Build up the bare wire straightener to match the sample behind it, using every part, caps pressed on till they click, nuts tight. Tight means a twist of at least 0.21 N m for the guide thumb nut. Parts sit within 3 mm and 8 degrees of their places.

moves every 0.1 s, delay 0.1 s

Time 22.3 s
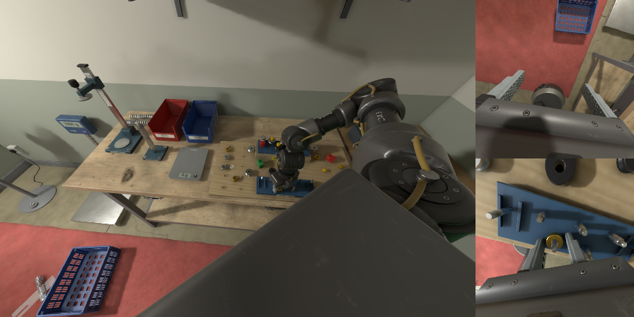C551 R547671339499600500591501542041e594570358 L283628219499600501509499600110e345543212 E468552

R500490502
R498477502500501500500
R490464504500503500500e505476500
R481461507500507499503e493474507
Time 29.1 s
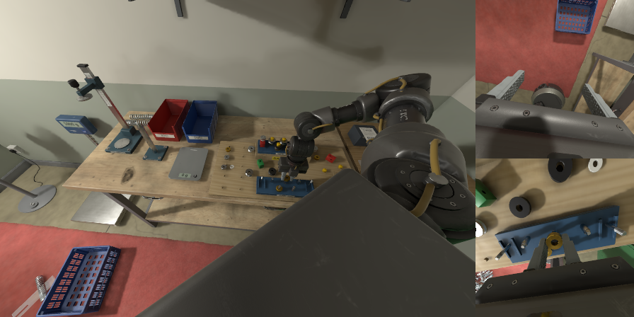C551 R555663348500600500600500490028e605563352 L283628219499600501509499600110e345543212 E468552

R499508501
R500508501
R500508501e510496494
R500508502e509496494
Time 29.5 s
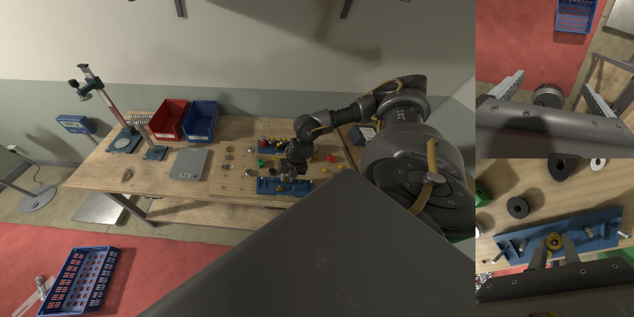C551 R555666348500600500600500490028e604564353 L283628219499600501509499600110e345543212 E468552

R500508502e510499493
R500508501
R500508501
R500508502
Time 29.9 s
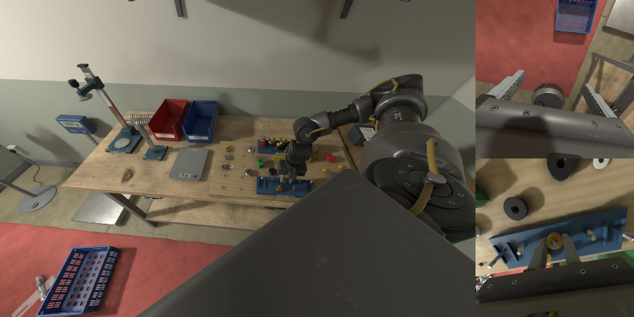C551 R556668348500600500600500490028e603565353 L283628219499600501509499600110e345543212 E468552

R500508502
R500508501
R500507501
R500505501500500500513
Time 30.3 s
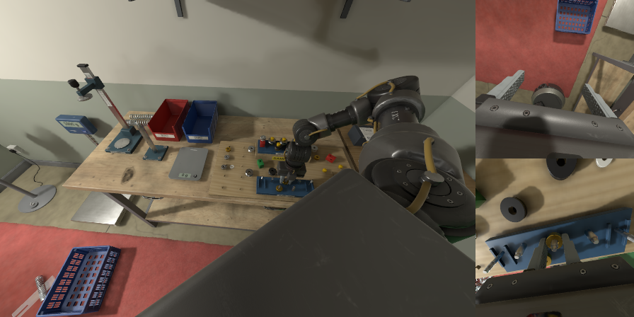C551 R555671348500600500600500490028e603566353 L283628219499600501509499600110e345543212 E468552

hold
R499501501 L495501501500500500500
hold
hold
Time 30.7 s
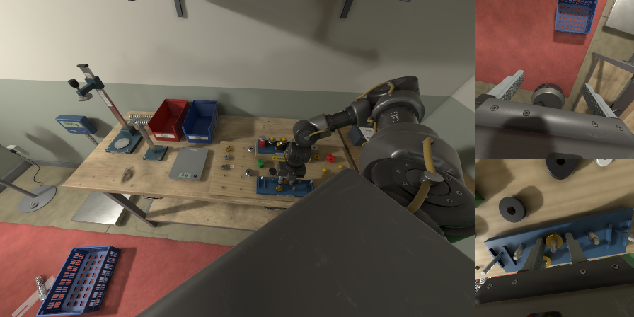C551 R555671348500600500600500490041e602566353 L283628219499600501509499600110e345543212 E468552

hold
hold
hold
R500491502
R502478503
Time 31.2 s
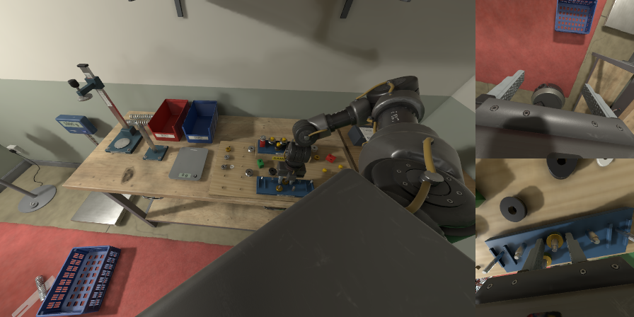C551 R555670348500600500600500490041e602566354 L283628219499600501509499600110e345543212 E468552

R508465508500498500500
R516460513500497500503
R526464522500493500500 L496501499
R535473529500490499500
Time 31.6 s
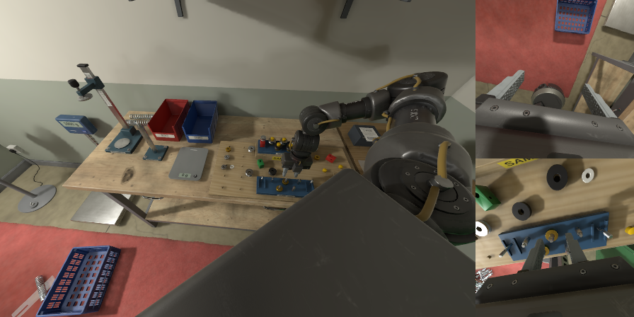C551 R559656351499600501600501493044e609561349 L283628220499600501509499600110e345543212 E468552

R541484534499488499500
R543491536499488499500
R545498537500488499500
R544502537500488500500
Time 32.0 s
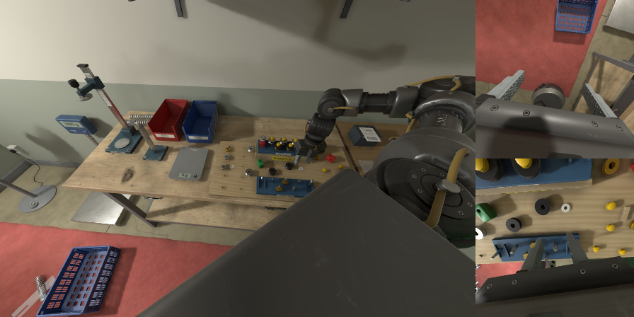C551 R577650365499600500599501511044e620559338 L283628219499600501509499600110e345543212 E468552

R545505536500488500500
R544508536500488500500
R543512536501488499500
R542517535501488499500
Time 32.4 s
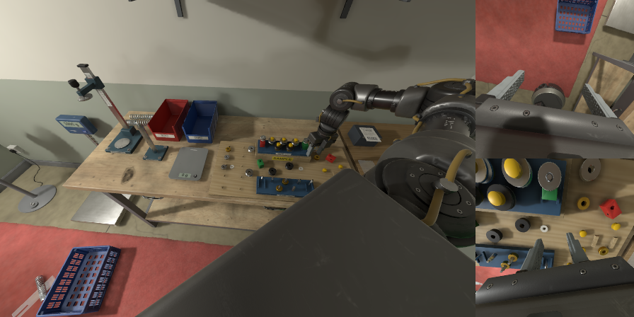C551 R594652379499600500596501527044e621559337 L283628219499600501509499600110e345543212 E468552

R539525533500488499500
R534532529500488500500
R523534520500492500500e499503502
R512530511501496499500e502501498
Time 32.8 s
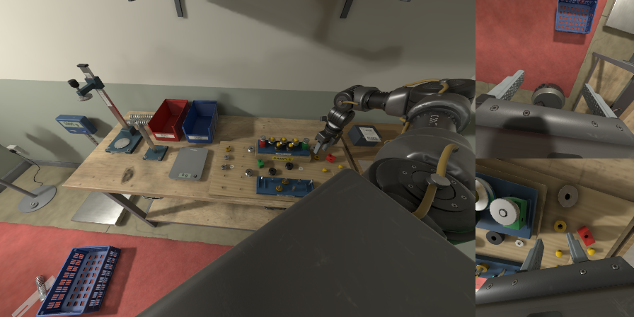C551 R606660388499600499592501539044e618561341 L283628219499600501509499600110e345543212 E468552

R504519506
R501509502
R500503502
R500502501500500500500
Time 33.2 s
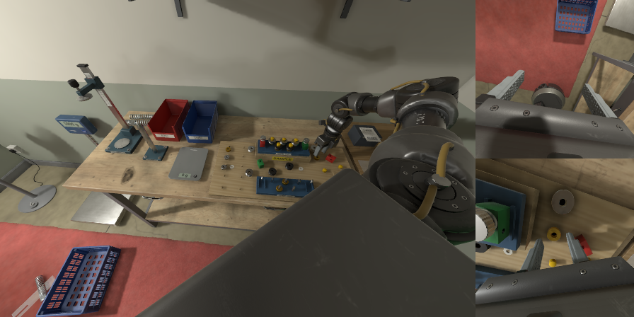C551 R608666389500600500591500541044e614562344 L283628219499600501509499600110e345543212 E468552

R500502502
hold
R499507502
R498514501
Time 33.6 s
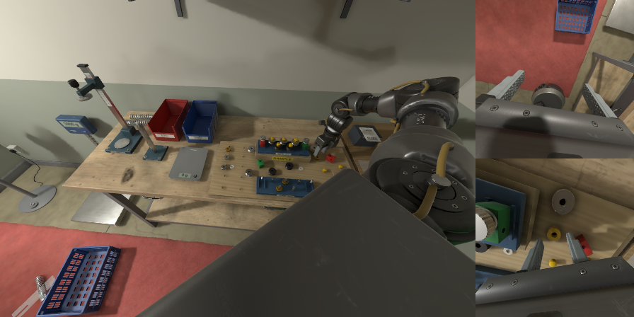C551 R608667389500600500591500541044e614562344 L283628219499600501509499600110e345543212 E468552

R499520500
R499520500
R500517501
R500514502
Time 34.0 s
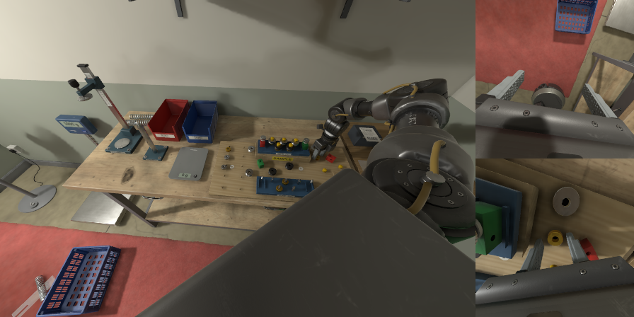C551 R607673389500600500591500541044e612564346 L283628219499600501509499600110e345543212 E468552

R501510502
hold
hold
hold
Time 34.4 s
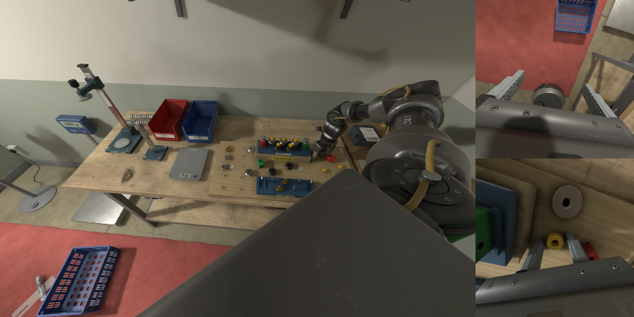C551 R608676389500600500591500541044e611566347 L283628219499600501509499600110e345543212 E468552

R500501502500500500474
hold
R500502502
hold
hold
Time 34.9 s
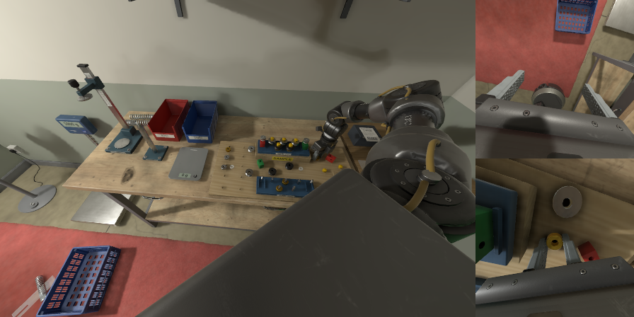C551 R608675389500600500591500541029e611566347 L283628219499600501509499600110e345543212 E468552

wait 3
R500491501
R498478500
R493464494500503500500
R486458485499506500500
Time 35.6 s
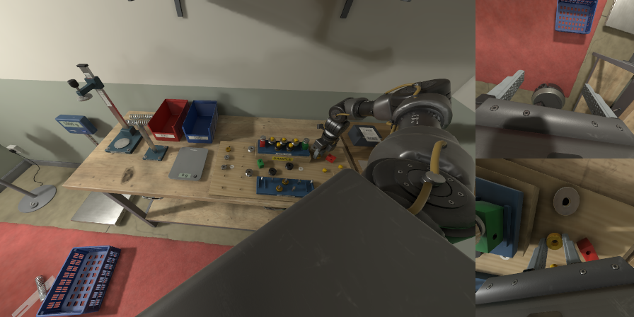C551 R607668388500600500592500540029e615563343 L283628219499600501509499600110e345543212 E468552

R476462474499510500500
R469472466499513500500
R464485461499515500500
R463494459499515500500
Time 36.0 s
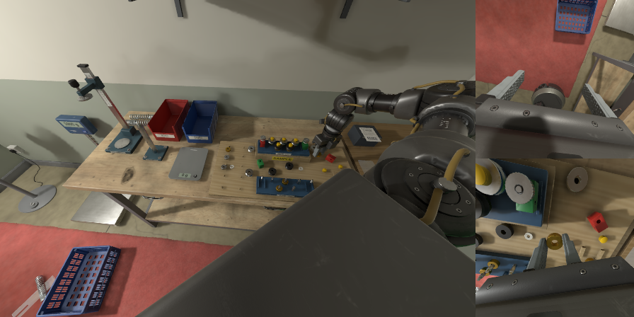C551 R598656378500600501596500528029e621560337 L283628219499600501509499600110e345543212 E468552

R462501458499515500500
R461504457499516500500
R461506457499516501500
R461507458500515501500
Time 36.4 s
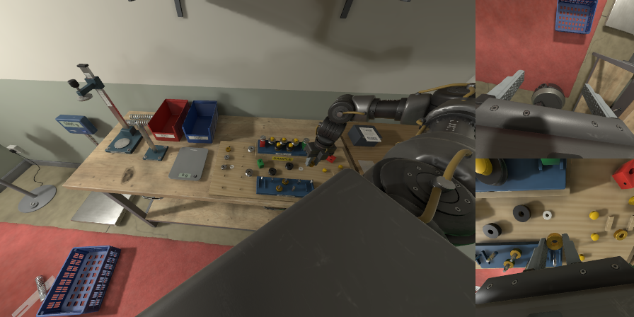C551 R582656359500600500600500505029e624560334 L283628219499600501509499600110e345543212 E468552

R466510463500513501500
R472513470499511500500
R484512483
R494509494
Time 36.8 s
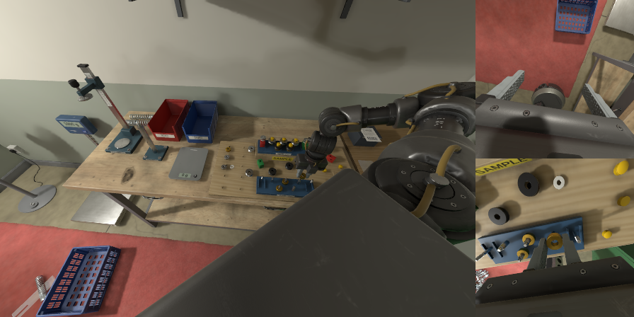C551 R571659347500600500600500491029e620561339 L283628219499600501509499600110e345543212 E468552

R499506500
hold
hold
hold
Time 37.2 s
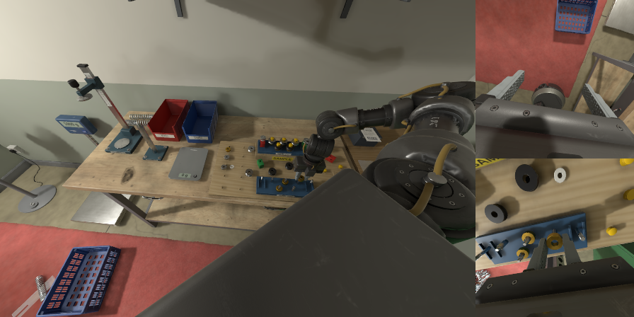C551 R571661347500600500600500491029e619562339 L283628219499600501509499600110e345543212 E468552

hold
R499502502
R500504502
R500506501
